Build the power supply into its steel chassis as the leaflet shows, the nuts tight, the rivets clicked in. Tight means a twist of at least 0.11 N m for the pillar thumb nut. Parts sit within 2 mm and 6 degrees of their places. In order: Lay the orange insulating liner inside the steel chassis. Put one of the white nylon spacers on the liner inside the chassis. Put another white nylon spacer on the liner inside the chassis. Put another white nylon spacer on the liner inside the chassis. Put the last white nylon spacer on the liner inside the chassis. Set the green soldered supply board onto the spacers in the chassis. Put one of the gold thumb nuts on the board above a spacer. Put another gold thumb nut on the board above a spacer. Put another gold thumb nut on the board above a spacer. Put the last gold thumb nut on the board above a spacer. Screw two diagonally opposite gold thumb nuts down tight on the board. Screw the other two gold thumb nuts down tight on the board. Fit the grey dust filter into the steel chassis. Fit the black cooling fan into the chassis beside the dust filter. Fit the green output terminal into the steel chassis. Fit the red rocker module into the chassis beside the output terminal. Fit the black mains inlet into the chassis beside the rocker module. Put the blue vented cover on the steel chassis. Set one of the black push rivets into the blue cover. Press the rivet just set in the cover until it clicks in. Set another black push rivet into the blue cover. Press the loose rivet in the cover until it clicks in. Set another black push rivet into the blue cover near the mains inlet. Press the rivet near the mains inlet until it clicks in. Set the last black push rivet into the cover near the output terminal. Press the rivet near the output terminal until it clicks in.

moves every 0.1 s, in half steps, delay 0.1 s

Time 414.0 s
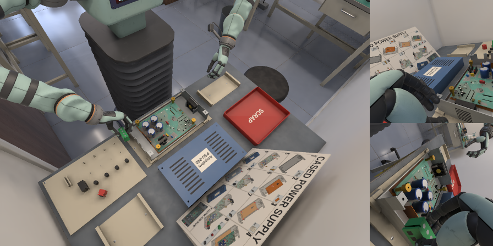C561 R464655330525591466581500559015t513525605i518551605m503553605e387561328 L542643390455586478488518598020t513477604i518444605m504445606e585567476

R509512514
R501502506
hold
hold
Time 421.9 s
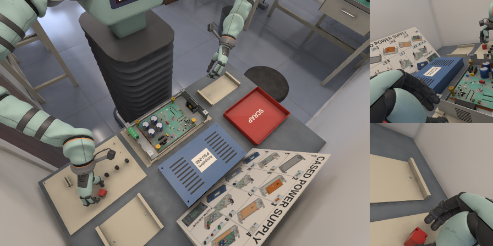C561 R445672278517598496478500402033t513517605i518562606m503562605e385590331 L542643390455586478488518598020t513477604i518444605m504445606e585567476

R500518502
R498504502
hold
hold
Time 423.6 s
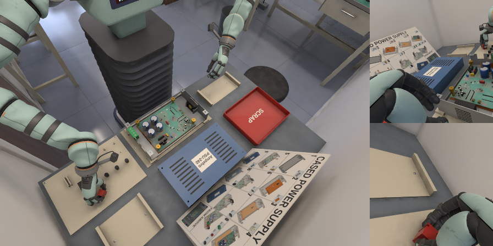C561 R445675278517598496478500402016t513525604i518553605m503555605e386592332 L542643390455586478488518598020t513477604i518444605m504445606e585567476

hold
hold
Ri499492498
Rt501509498i499494498m500497499
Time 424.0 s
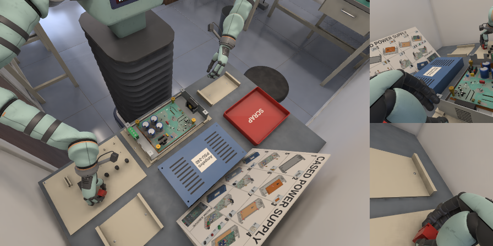C561 R445675278517598496478500402016t512525604i518553605m504555605e386592332 L542643390455586478488518598020t513477604i518444605m504445606e585567476

hold
R498492502
R498468502
R500444502
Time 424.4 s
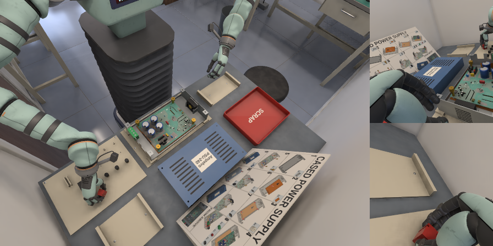C561 R445675278517598496478500402017t512524604i518553605m504555605e386591332 L542643390455586478488518598020t513477604i518444605m504445606e585567476

R501434504
R504434509500502500500
R516442529499510496500t502511497i500493498m500496499
R529454551497520495500t502512497i500492498
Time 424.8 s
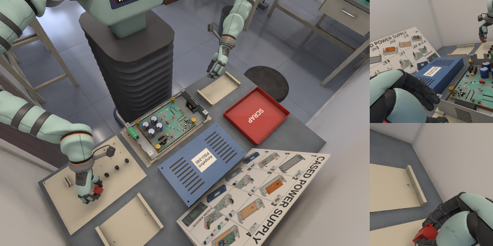C561 R446660280518598495476500403017t513524604i518553605m504555605e382583331 L542642390455586478488518598020t513477604i518444605m504445606e585567476

R539472570496528493500t502514496i500491497
R545490581496532491500m500496498e529530492
R539498574494528493500t501513496e537534491
R535500562495524495500e532546498
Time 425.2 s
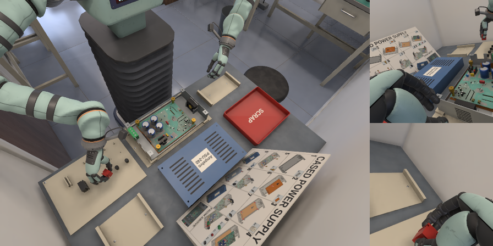C561 R453656293522597489459499409016t513525604i518553605m503554605e385586330 L542643390455586478488518598020t513477604i518444605m504445606e585567476

R539500560496520493500e520612531
R544498567496522491500e525702593
R539500574494530491500e559736649
R532500579494536493500e596698674
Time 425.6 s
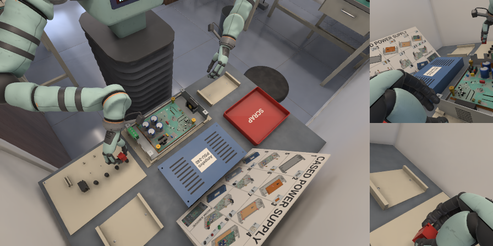C561 R463656306525595482444499417016t513525604i518553605m503554605e391611339 L542643390454586478488518598020t513477604i518444605m504445606e585567476

R537502584494536493500e614636669
R534510569495528495500e588574623
R520520541495516497500e544530567
R508518519498508498500
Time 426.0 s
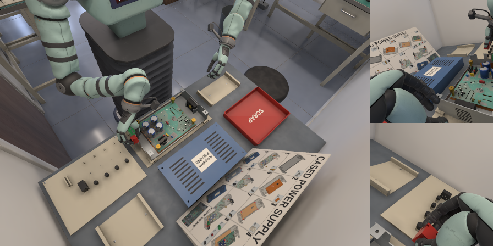C561 R472657323525593472425500434016t513525604i518553605m503554605e413643374 L543643391454586478488518598020t513477604i518444605m504445606e585567476

hold
hold
R498498500
hold
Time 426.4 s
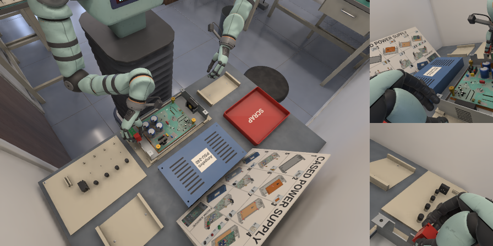C561 R472659324524593471423500436016t513525604i518553605m503554605e414644376 L542643390454586478488518598020t513477604i518444605m504445606e585567476

R500498502500496502500
R498498502501492504500
R498498500501490504500e494498499
R498498500501488504500
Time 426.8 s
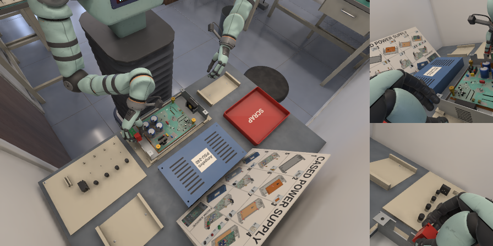C561 R473659324524593472425499433016t513525604i518553605m503554605e413644375 L542643390454586478488518598020t513477604i518444605m504445606e585567476

hold
hold
hold
hold
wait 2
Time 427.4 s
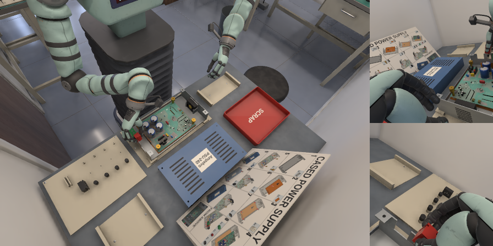C561 R473659324524594474429498430016t513525604i518553605m503554605e412643375 L542643390454586478488518598020t513477604i518444605m504445606e585567476

hold
R496502501e501502504
R496508501502500500500e500504508
R498508500t500513496i499492498e502504508
R498504500e502502508
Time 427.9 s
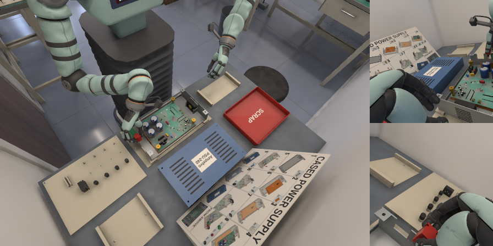C561 R472660324524594474429499430016t513525604i518553605m503554605e412644376 L542643390454586478488518598020t513477604i518444605m504445606e585567476

R496500503e500502510
R495498505e502504512
R496500503507498505500e520506516
R502504498515500511500
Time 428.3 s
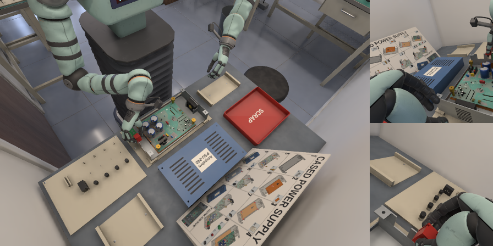C561 R472661325523594475429499429016t513525604i518553605m503554605e413644378 L542643390454586478488518598020t513477604i518444605m504445606e585567476

R503506493520500518500
R503506493520500520500e560500516
R502504498513500512500
R500500500505500503500
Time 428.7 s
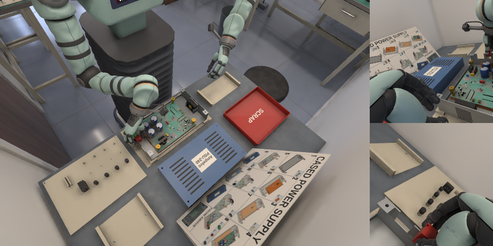C561 R473663324511599489429500429016t513525604i518553605m503554605e425645382 L543643390454586478488518598020t513477604i518444605m504445606e585567476

hold
hold
R498508500498502500500
R498518500496502499500
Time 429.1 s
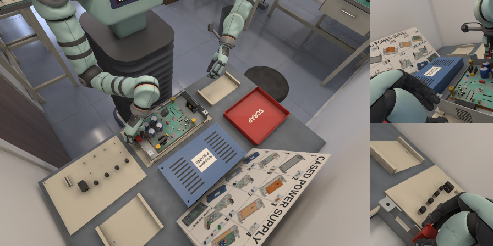C561 R473663324511599490429501429016t513525604i518553606m503554605e425645382 L542643390454586478488518598020t513477604i518444605m504445606e585567476

R498520500
R496516501
hold
R498500500
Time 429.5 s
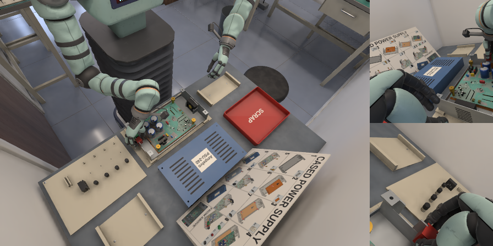C561 R473668324511599488429499430016t513525604i518553605m503554605e422645381 L542643390454586478488518598020t513477604i518444605m504445606e585567476

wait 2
Rt500507499i500496499m500498500
Rt499500500i500499500m500499500
Rt500499500i500501500m500501500
Rt500499500i500502500m500502500
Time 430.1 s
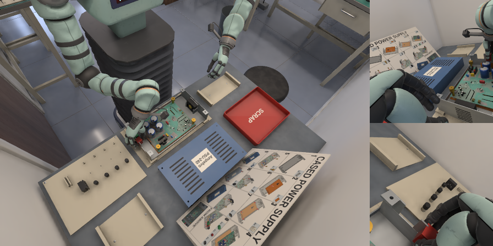C561 R473668324511599488429500430018t512523605i518553606m503555605e422645381 L542643390454586478488518598020t513477604i518444605m504445606e585567476

Rt500499500i500503500m500503500
Rt500498500i500503500m500503500
Rt500494500i500508500m500506500
hold
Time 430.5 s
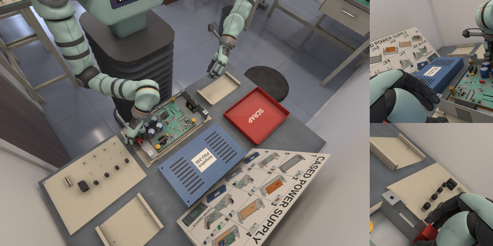C561 R473668324511599488429500430024t512521605i518557606m503559605e422645381 L542643390454586478488518598020t513477604i518444605m504445606e585567476

hold
hold
Ri499500500
hold
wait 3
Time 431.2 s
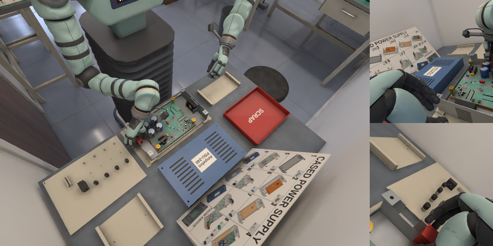C561 R473668324511599488429500430033t512517605i517562606m503562605e422645381 L542643390454586478488518598020t513477604i518444605m504445606e585567476

hold
R498482500
R498452500500498500500
R498446500500490500500
R498466502500478500500
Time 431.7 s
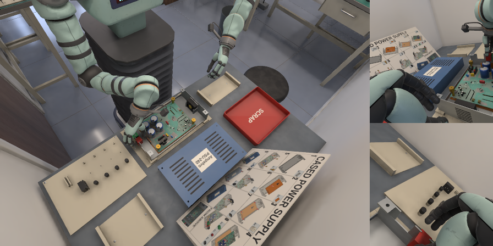C561 R473660324512599489431500427033t512517605i517562606m503562605e425645383 L542643390454586478488518598020t513477604i518444605m504445606e585567476

R496480501500470500500e459496469
R496484499500466500500
R495484497500466500500
R498486498500468500500
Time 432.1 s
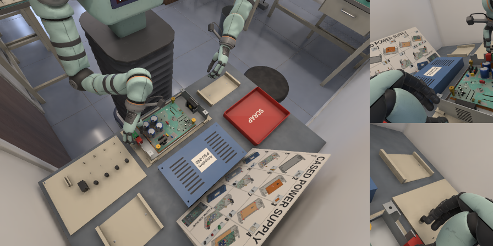C561 R473657324514599491448499414033t512517605i517562606m503562605e418644378 L542643390454586478488518598020t513477604i518444605m504445606e585567476

R498484500500468500500
R498484500500466500500
R498488500502474500500e463484467
hold
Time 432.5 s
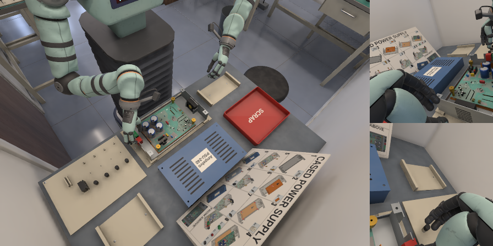C561 R473654324515599495472499404033t512517605i517562606m503562605e407641369 L542643390454586478488518598020t513477604i518444605m504445606e585567476

R498496500
R498496502500500498500
hold
hold
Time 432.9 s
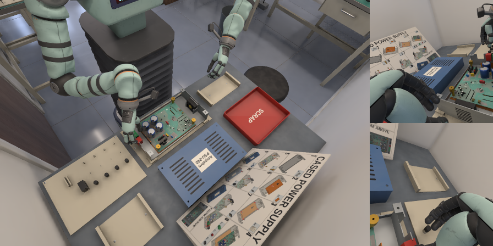C561 R473654324516599495473500404033t512517605i517562606m503562605e406640368 L542643390454586478488518598020t513477604i518444605m504445606e585567476

R464498473503514504500t501501500i500498500m500498501
R432498446503526505500e488498500
R423498440504530507500m500499500e485496495
R420496439504530507500t500501500e490494492
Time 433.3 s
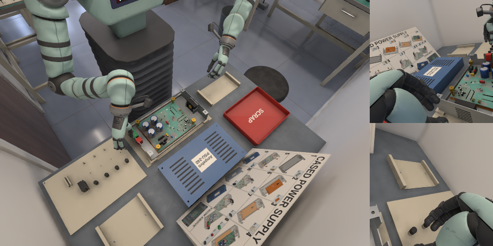C561 R463654316513599496462501408031t513517605i517561606m503561606e405640369 L542643390454586478488518598020t513477604i518444605m504445606e585567476

R420496439504530507500e492494489
R423498440504530507500e493492485
R423498440504530507500e494490481
R420496439504530507500e495488476
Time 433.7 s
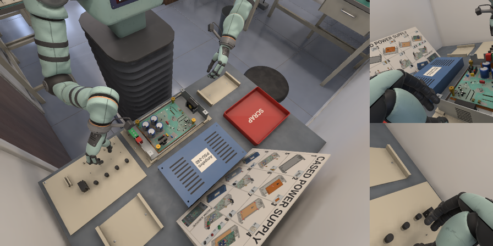C561 R446654303507600497442502419030t513518605i517560606m503561605e402639366 L542643390454586478488518598020t513477604i518444605m504445606e585567476

R420496439504530507500e496484472
R425500442504528507500e494480471
R439516453501524506500e485480475
R457532468501518504500e478484482
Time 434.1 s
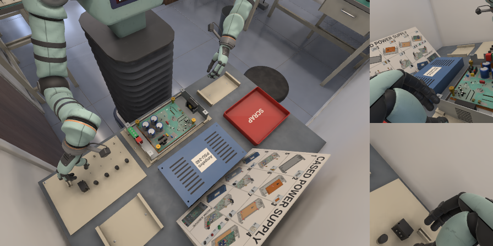C561 R430655290502600500426501433030t513518605i517560606m503561605e401636361 L542642390455586478488518598020t513477604i518444605m504445606e585567476

R476540484
R491540496498502502500
R498524502
hold
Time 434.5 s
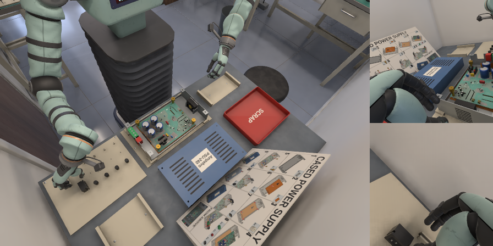C561 R425664287499600500422500438030t513518605i517560606m503561605e397633359 L542643390455586478488518598020t513477604i518444605m504445606e585567476

R500498502
hold
R500500500
R508516490
R514534481
